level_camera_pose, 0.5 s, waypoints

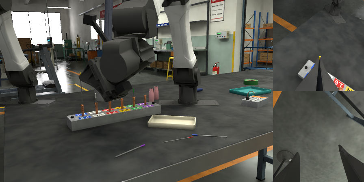R -468 85 548, -4 100 -2, 98 4 -18, 75. L -137 77 584, -71 52 48, 57 3 82, 1. Camera 208, -1 20 98, 100 3 0
R383521387496600498598504482075 L466519396429552548557503582001

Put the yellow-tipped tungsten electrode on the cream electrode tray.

L479519396431561539572551548000
